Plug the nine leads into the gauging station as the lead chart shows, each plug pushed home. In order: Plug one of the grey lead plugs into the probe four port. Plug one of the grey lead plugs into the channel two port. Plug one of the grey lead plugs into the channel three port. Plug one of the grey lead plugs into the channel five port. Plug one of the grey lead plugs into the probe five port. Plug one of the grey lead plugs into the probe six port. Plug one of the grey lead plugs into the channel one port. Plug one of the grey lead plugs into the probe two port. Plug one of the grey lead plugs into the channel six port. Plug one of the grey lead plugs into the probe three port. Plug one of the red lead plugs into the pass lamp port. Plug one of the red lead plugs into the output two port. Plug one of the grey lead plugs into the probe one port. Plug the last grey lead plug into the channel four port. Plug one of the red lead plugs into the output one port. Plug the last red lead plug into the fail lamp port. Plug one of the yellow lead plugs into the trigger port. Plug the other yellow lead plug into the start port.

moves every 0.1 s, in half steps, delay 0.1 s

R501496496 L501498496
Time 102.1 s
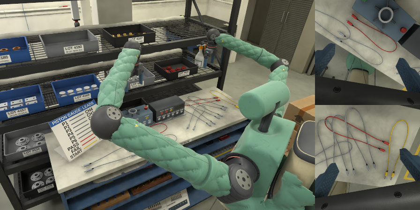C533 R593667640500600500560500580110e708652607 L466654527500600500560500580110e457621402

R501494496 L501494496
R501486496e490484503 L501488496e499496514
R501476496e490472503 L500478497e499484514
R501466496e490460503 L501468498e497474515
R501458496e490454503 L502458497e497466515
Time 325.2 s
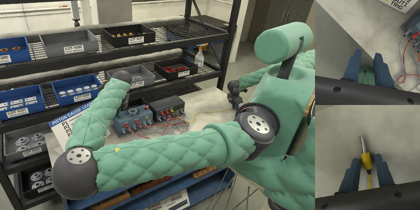C533 R648738606530594515544500410027e742626588 L448664469477597512545500589023e453606337

hold
hold
hold
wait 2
R500478497
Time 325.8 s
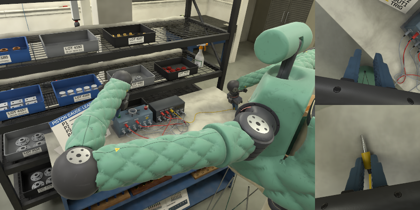C533 R648738606530594515544500410014e742626588 L448664469477597512545500589023e453606337

R492456494
R468434482e491508505
R440424466e472512528
R409424453501500498500e435514560
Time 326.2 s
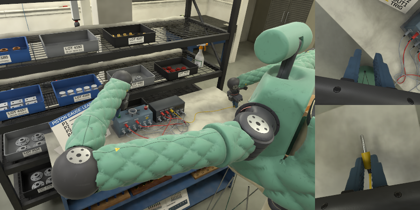C533 R646731605530594515544500410014e743626587 L448664469477597512545500589023e453606337

R392434445e407512581
R379444439
R379454439
R380460438
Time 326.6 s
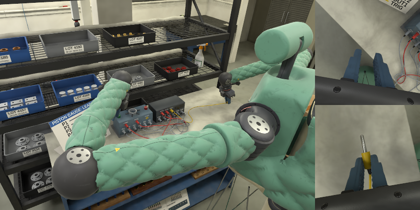C533 R625717595531594516544501410014e728628600 L448665469477597511545500589023e453606337

R379466437
R376472434499494502500e327500578
R377480435500486500500e320498567
R377484438500474500500e321498554
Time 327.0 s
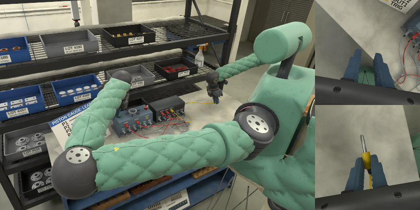C533 R600711582531594516545500411014e697629617 L448664469477597511545500589023e453606337

R380488438500462500500e324500541
R386490440499454502500e333498526
R386492440499448502500
R389494443499444502500
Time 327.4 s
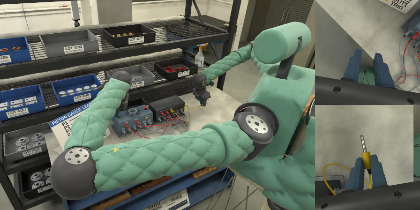C533 R575709570526594523566500424014e662629626 L448665469477597511545500589023e453606336

R389496443502440501500
R394498446502440501500e358494490
R393498448499438502500
R394498446499438502500
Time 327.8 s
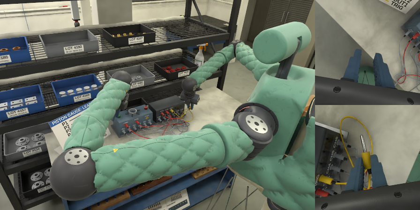C533 R552708559515594532590500457014e632628626 L448665469477597512545500589023e454606336

R395498448499440502500
R394500446499440502500
R393502448499442502500e396490469
R391504447499442502500 Le494498513
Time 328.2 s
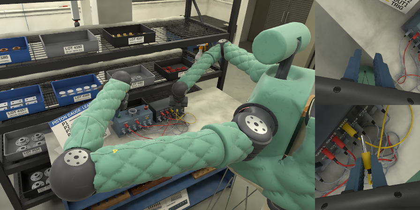C533 R526708546499594534600500504014e604626619 L447665469477597512545500589023e454607336

R390504445499446502500
R390508448500452503500
R396518453500460503500
R413530470499468502500
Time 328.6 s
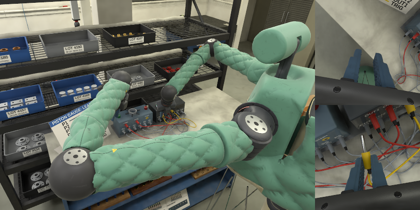C533 R506710537488594532593500536014e589625614 L447665469477597512545500589023e453606336

R439540489499480502500
R467542502499490502500
R489532507
R499518507
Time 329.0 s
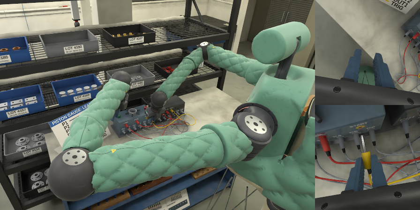C533 R491719533483594529586500551014e579630608 L447665469477597512545500589023e453606337

hold
hold
hold
hold
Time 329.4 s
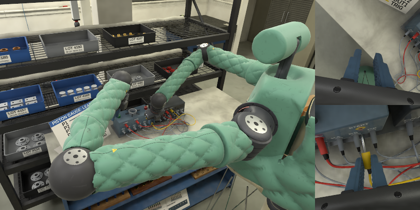C533 R491720534482594529586500551014e579630608 L448664469477597512545500589023e453606336

hold
R506498502
R507498504
hold
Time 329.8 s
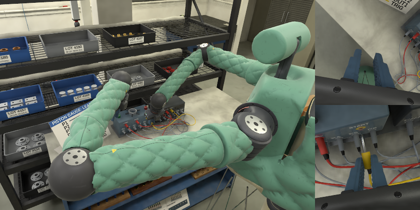C533 R491720534482594529586500551014e579630608 L447665469477597512545500589023e453606336

hold
hold
R499496504
R494496511
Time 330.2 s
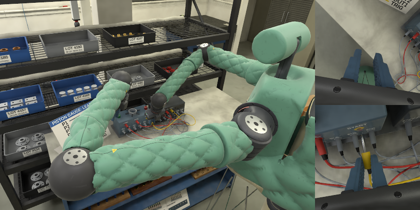C533 R491720534482594529586500551014e580630609 L447665469477597512545500589023e453606336

R493496512
R494498511
R498498509
R498498509
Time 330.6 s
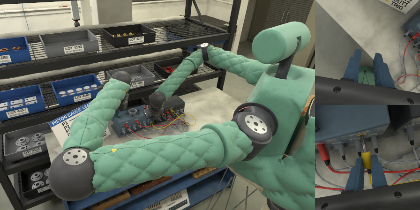C533 R490720536482594529586500551014e580630609 L447665469477597512545500589023e453606336

hold
hold
hold
R499498507
R494496513
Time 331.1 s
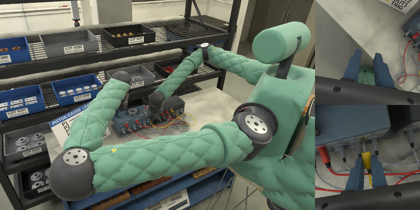C533 R489720537482594530586500551014e580630609 L447665469477597512545500589023e453606336

R492496519
R492496519
R491498521
R491498521
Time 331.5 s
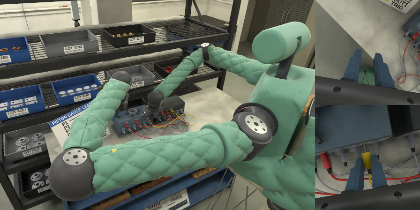C533 R488720540483594529586500551014e581630610 L448665469477597512545500589023e453606336

R488498524
R487498525
hold
R495498512
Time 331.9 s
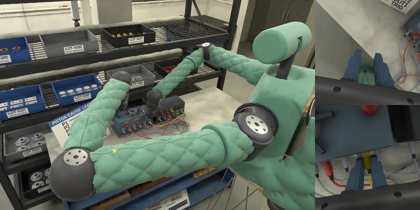C533 R486720542483594529586500551014e582630610 L448665469477597512545500589023e453606337

hold
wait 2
R499498504
R503498500503500503512
hold
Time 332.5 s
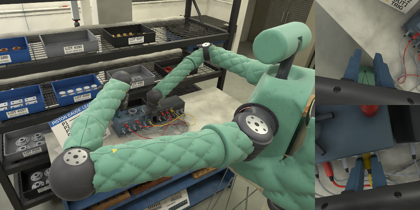C533 R486720542483594529586500551014e582630610 L447665469477597512545500589023e453606337

R504498498
hold
hold
hold
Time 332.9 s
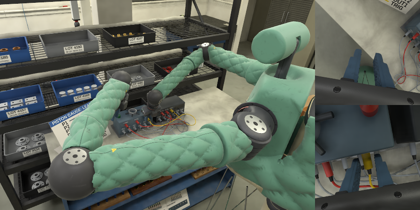C533 R486720542482594529586500551026e582630610 L447665469477597512545500589023e453606336

hold
hold
R505480497
R512458489
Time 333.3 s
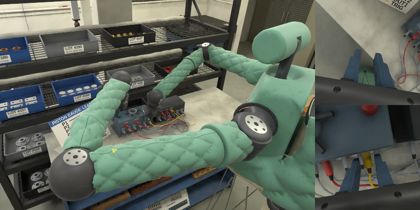C533 R486720542482594530586500551026e582630610 L447665469477597512545500589023e453606336

R526428478
R544412469498500499500
R566400461497500497500e521450512
R586402459494500498534e531450513
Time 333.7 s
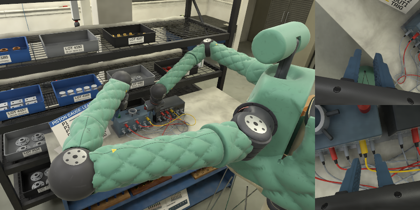C533 R492706537482594529586500551026e584623611 L447665469477597512545500589023e454606336

R597402458493502496500
R600408458494500495500
R596400459494500495500
R593410460494500495500
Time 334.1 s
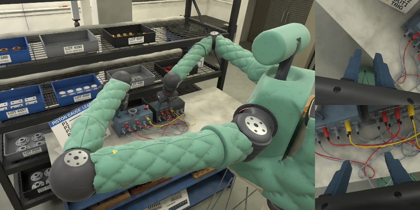C533 R511686528484595525586501552060e592613614 L448664469477597512545500589023e454607336

R579426467
R564438472e516466503
R545456480e508470499
R531470487497502497500e507484501
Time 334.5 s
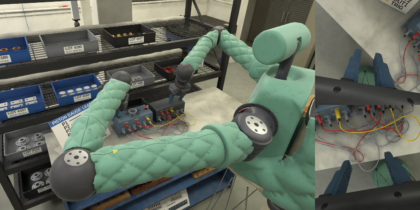C533 R525672522485596523586501551060e598604615 L448664469477597512545500589023e454606336

R518486494
R508492499498500499500
R504498501
hold
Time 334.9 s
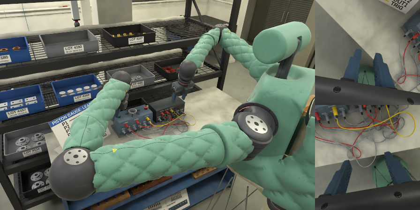C533 R528670521487597522586500551060e599601616 L447665469477597512545500589023e453606336

hold
hold
hold
hold
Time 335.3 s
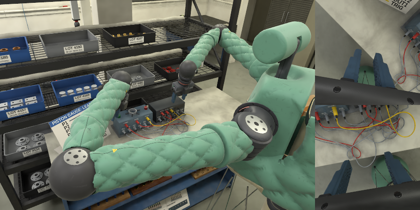C533 R528669521487597522586500551060e599601616 L447665469477597512545500589023e453606336

hold
hold
hold
hold
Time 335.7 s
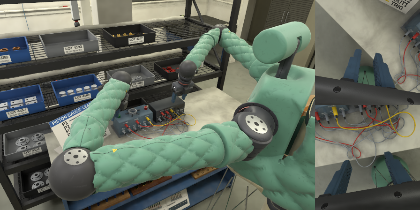C533 R528669521487597522586500551060e599601616 L447665469477597512545500589023e453606336

done
